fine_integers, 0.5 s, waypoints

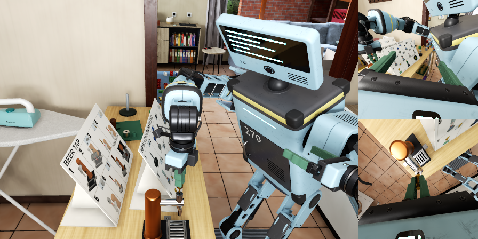R 521 91 239, -1 0 -100, -78 -62 1, 9. L 258 268 376, 3 -100 -7, -98 -1 -21, 110. Base. Camera 843 631 783, -44 -76 -48, -88 48 4
52114,9072,23920,28213,-13648,-66,869,25791,26832,37586,11715,-14083,13432,11000,0,0,0

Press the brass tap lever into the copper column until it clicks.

52114,9072,22720,28209,-13651,-71,2,25731,26831,37651,11721,-14100,13429,11000,-25,-45,-2
